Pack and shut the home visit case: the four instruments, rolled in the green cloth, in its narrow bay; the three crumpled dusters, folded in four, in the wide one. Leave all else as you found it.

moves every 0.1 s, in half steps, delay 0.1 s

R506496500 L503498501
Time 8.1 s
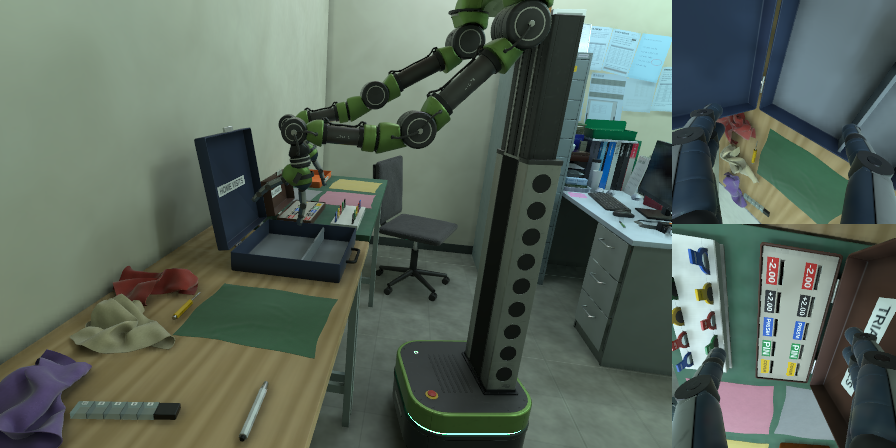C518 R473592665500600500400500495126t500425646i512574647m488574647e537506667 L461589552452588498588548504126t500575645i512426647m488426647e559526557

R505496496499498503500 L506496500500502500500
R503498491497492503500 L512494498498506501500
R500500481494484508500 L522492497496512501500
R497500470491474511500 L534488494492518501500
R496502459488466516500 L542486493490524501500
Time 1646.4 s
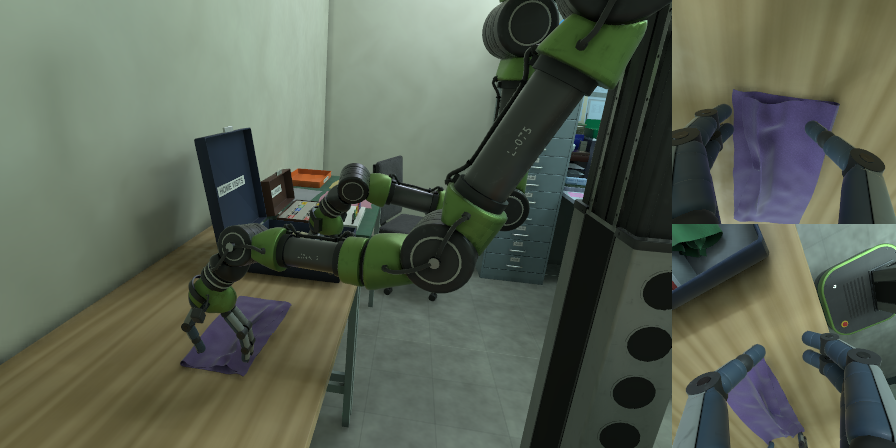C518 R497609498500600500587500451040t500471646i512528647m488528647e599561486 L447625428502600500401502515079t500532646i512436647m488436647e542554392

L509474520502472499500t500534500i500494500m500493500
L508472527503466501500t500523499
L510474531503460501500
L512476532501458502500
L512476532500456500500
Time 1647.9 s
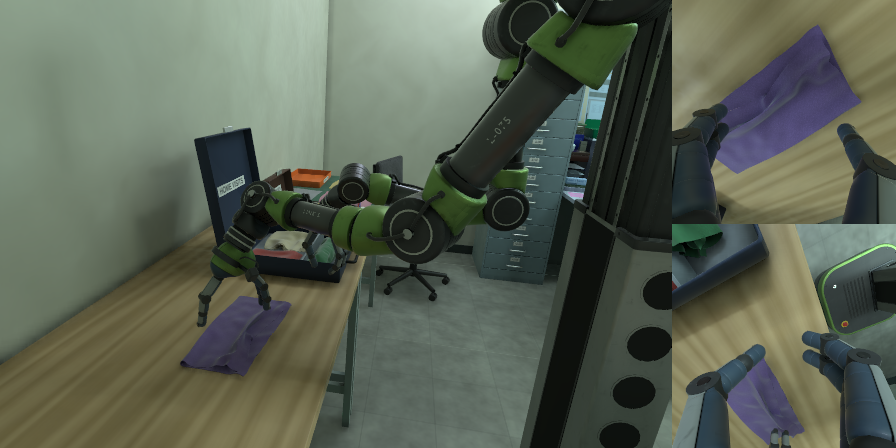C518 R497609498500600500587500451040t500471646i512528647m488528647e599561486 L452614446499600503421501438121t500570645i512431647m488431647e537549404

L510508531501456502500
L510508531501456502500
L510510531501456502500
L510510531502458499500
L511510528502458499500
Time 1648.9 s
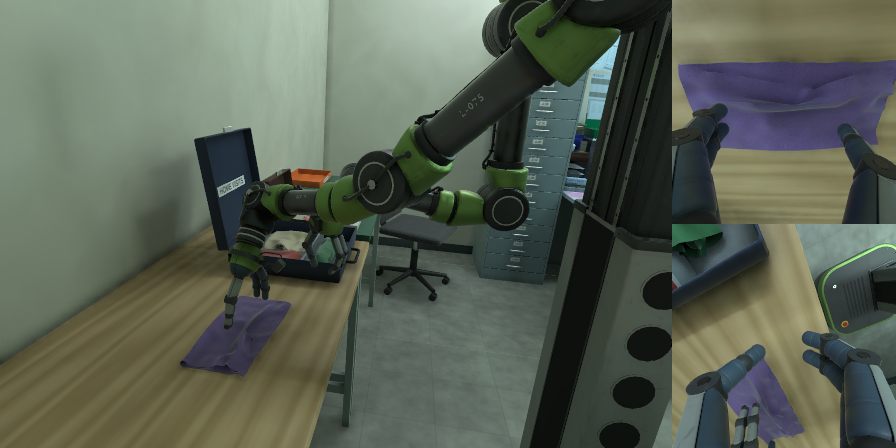C518 R497609498500600500587500451040t500471646i512528647m488528647e599561486 L456619460496600502472501404121t500570645i512431647m488431647e524533422

L507502510500482500500
L506500505500490500500
L504498501
hold
hold
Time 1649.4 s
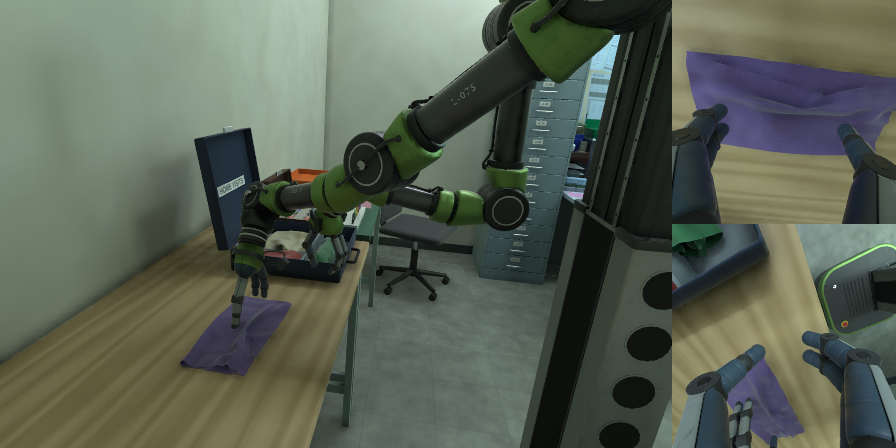C518 R497609498500600500587500451040t500471646i512528647m488528647e599561486 L456619461495600502481501402121t500570645i512431647m488431647e522529425

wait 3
L501498496
hold
hold
R501502497 L503502497e498504501
R501514497e498516501 L503514497e498516501
R501530497e498530501 L503528497e498530501
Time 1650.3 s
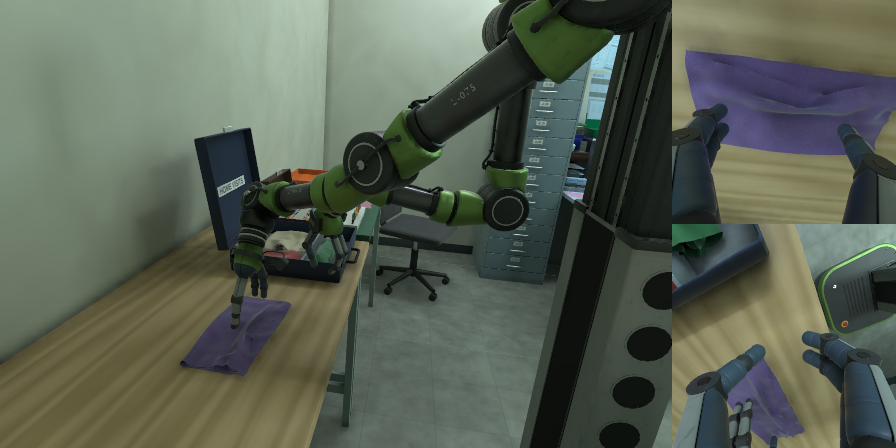C518 R497609498500600500587500451040t500471646i512528647m488528647e599561486 L456620461496600502480501402121t500570645i512431647m488431647e521529425

R502536499e498538501 L503536497e498536501
R502530499e498532501 L501530497e498530501
hold
hold
hold
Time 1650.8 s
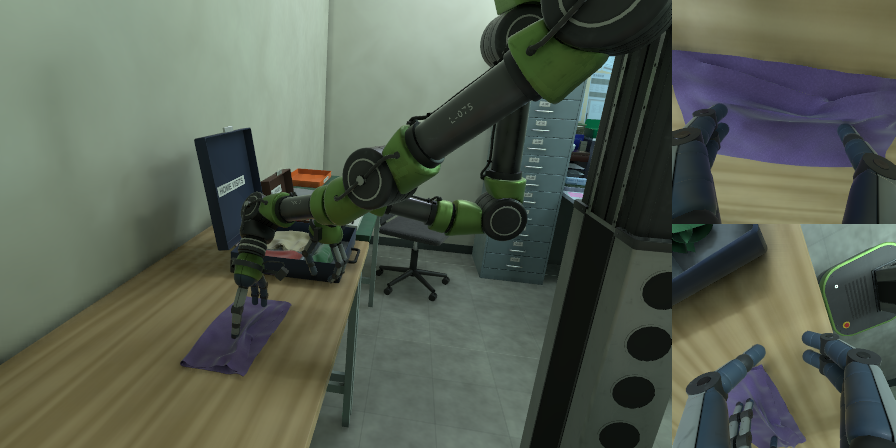C518 R497615498500600500587500451040t500471646i512528647m488528647e599567486 L456625461496600502480501402121t500570645i512431647m488431647e522535425

hold
R501498497
Re496510499 L502496499e505516496
Re494522500 Le510536491
Re494534500 Le515556487
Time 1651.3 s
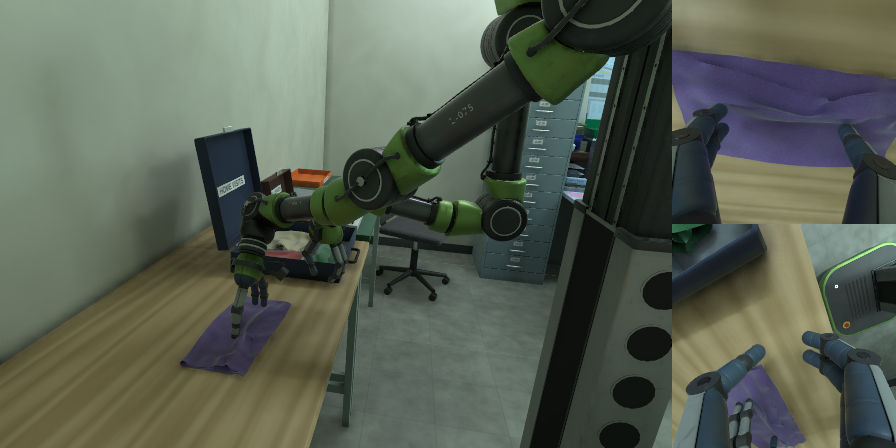C518 R497615498500600500587500451040t500471646i512528647m488528647e599567486 L456625461495600502480501402121t500570645i512431647m488431647e522535425

Re492540501 Le515562487
Re490544501 L503498497e513562488
Re489542499 Le512558490
Re490538501 Le508548493
R502500499 L501500497
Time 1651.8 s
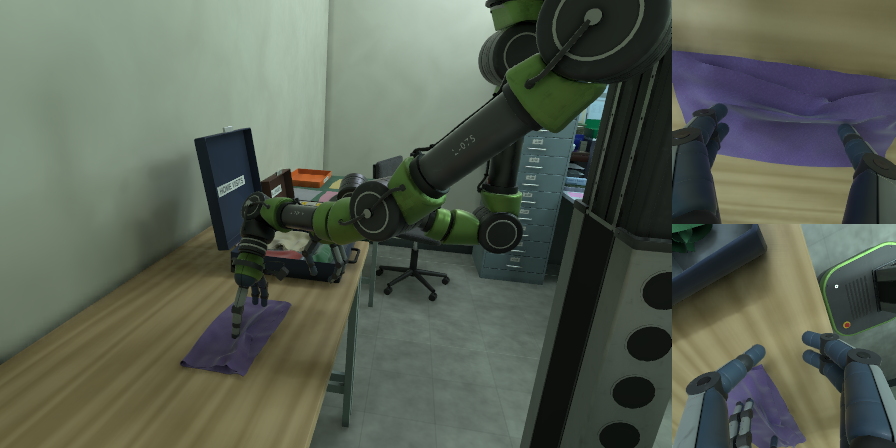C518 R497615498499600500587501451040t500471646i512528647m488528647e598575486 L456625461496600502480501402121t500570645i512431647m488431647e525548422

hold
hold
hold
L500500500
L495502504
L490506509
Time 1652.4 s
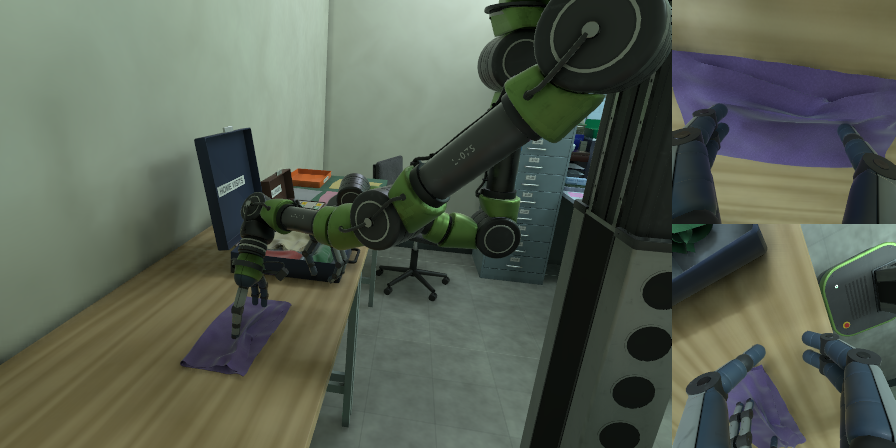C518 R497615498500600500587500451040t500471646i512528647m488528647e597578486 L456625461496600502480501402121t500570645i512431647m488431647e525551421

R501498497 L485508513499502498500
L487510512
L489506512e475466521
Le485482511
hold
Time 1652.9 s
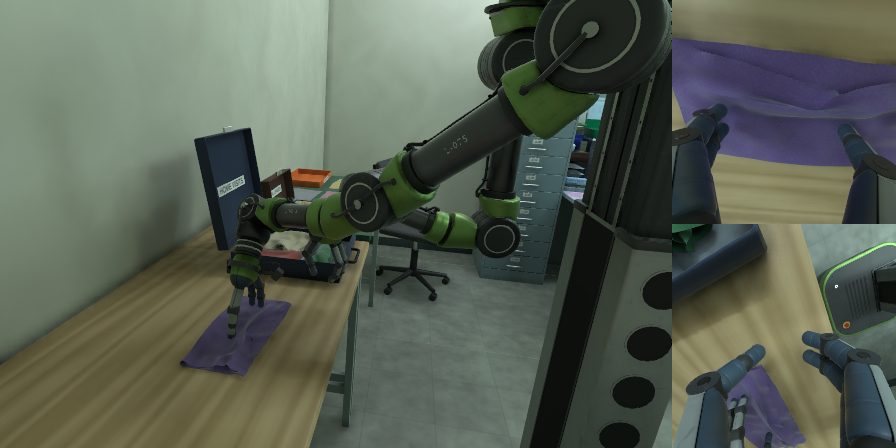C518 R497615498500600500587500451040t500471646i512528647m488528647e597578486 L453627464497600501480501402121t500570645i512431647m488431647e521544425

hold
hold
hold
L501502497
L501504497
L501506497
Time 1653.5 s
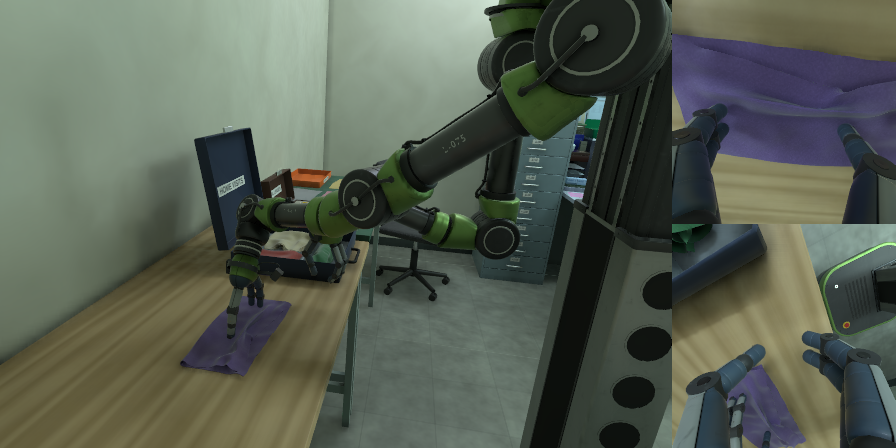C518 R497615498500600500587500451040t500471646i512528647m488528647e597579486 L453628464496600502480501402121t500570645i512431647m488431647e520544426

L503506497
L501506497
L503506497
L501506497
L503506497
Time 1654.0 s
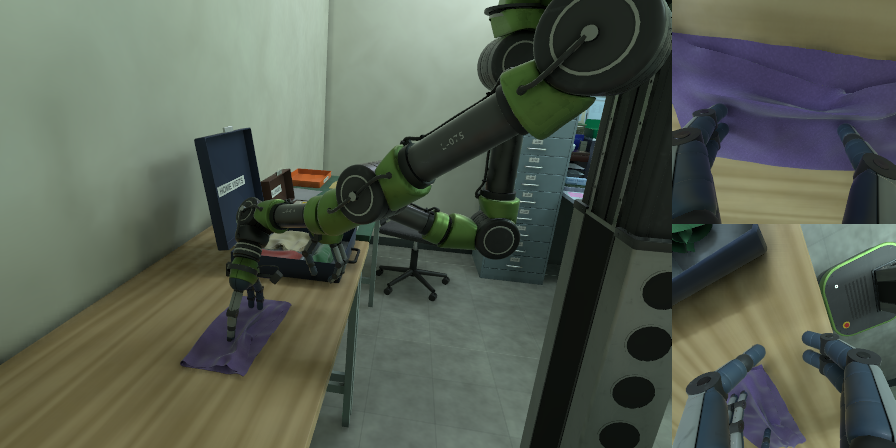C518 R497615498500600500587500451040t500471646i512528647m488528647e597579486 L453629464496600502480501402121t500570645i512431647m488431647e519542427

L503506497
L504506499
L503508497
L503498497
hold
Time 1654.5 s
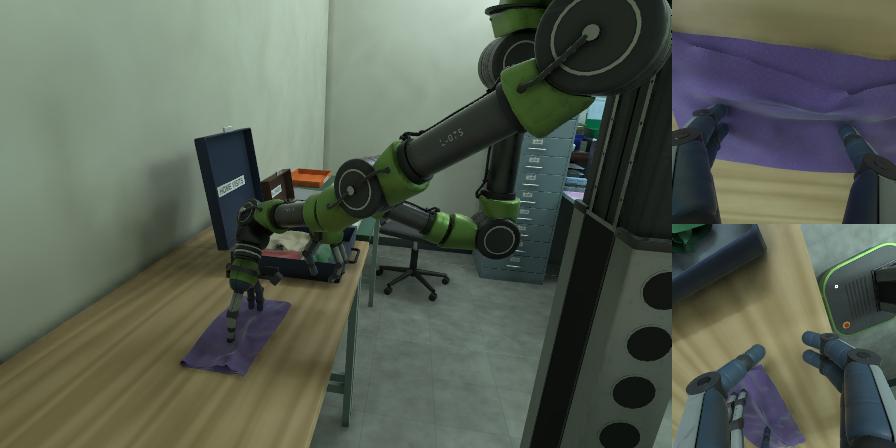C518 R497614498500600500587501451040t500471646i512528647m488528647e597579486 L453630464496600502480501402122t500571645i512431647m488431647e518540428

hold
Lt500500501
L503498497
hold
Li500500499
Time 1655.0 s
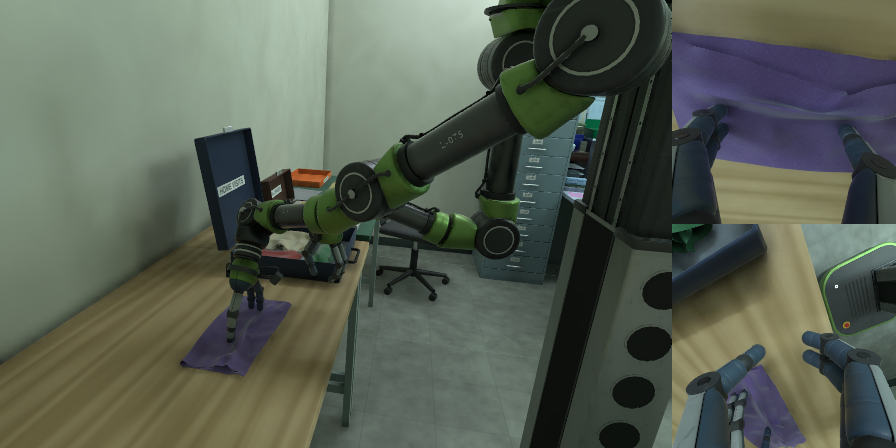C518 R497615498500600500587500451040t500471646i512528647m488528647e597579486 L453630464496600501480501402122t500570646i512431647m488431647e519541427

L501500497
L501502497502500499500t500499500i500501500m500502500
Lt500495501i500504501m500505501
Lt500493502i500506502m500506502
Lt500494501i500504501m500504501
Lt500496501m500501500
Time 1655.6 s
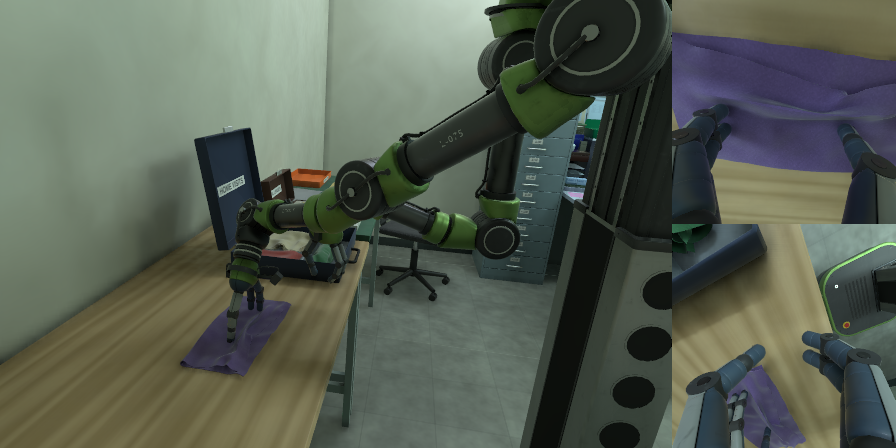C518 R497615498500600500587500451040t500471646i512528647m488528647e597579486 L453630464497600501480501402118t500569646i512433647m488434647e518541428

Lt500498500i500501500
hold
Lt500499500
hold
Lt500499500i500499500
Lm500499499
L503502497502502499500
L505502496502506499500
L507502496500510500500i500501500
L509502495500516500500
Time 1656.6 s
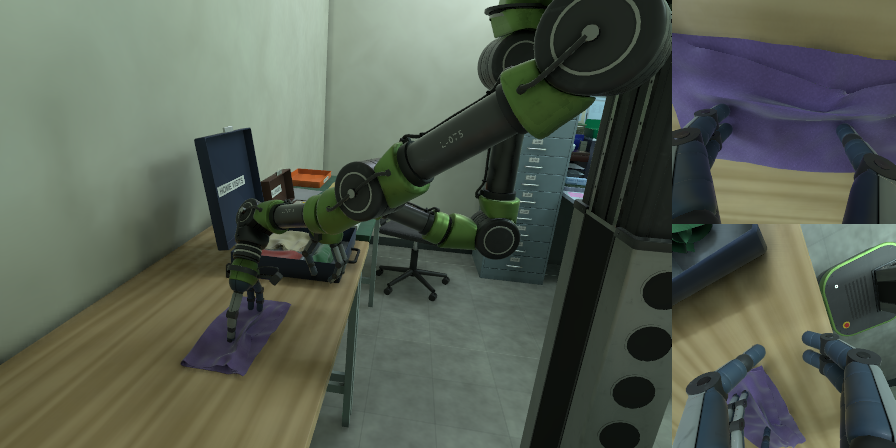C518 R497615498500600500587500451040t500471646i512528647m488528647e597579486 L453630464497600502479501402117t500568645i512434647m488434647e519541427

L510502493500520500500
L512502490502524499500
L513502489502526499500
L515502489502528499500
L515504489502530499500m500501500
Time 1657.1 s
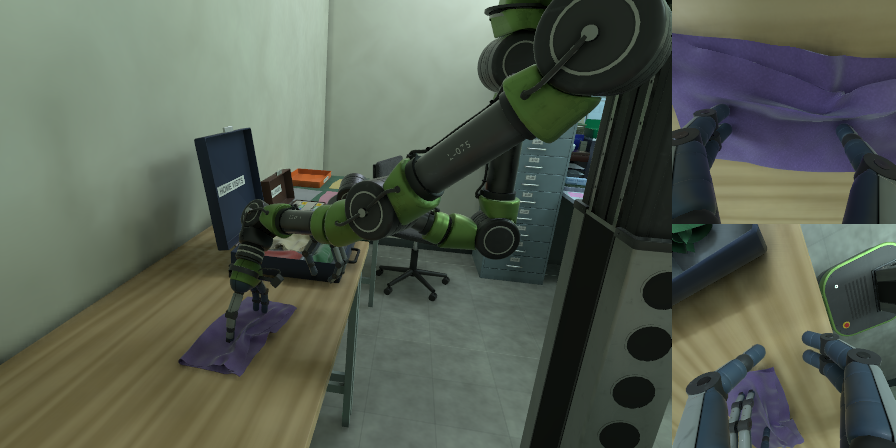C518 R497615498500600500587500451040t500471646i512528647m488528647e597579486 L454630463497600502466501406116t500568645i512434647m488434647e524549423

L513504489502530499500
L513504489502530499500
L513504489500528500500
L513504489502528499500
L514504491501528497500
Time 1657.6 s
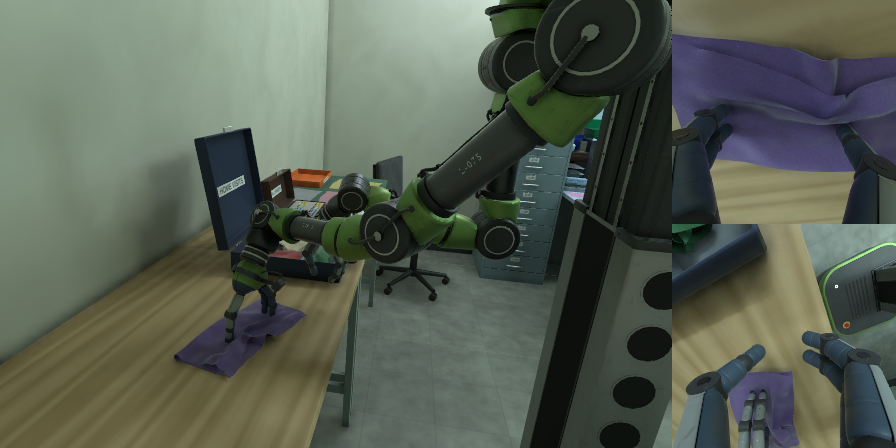C518 R497615498500600500587500451040t500471646i512528647m488528647e597579486 L457630462498600502448501414115t500567646i512434647m488435647e530557418

L514504491501530497500
L514504491501530497500
L514504491502530499500
L513504489502528499500
L514504491502528499500
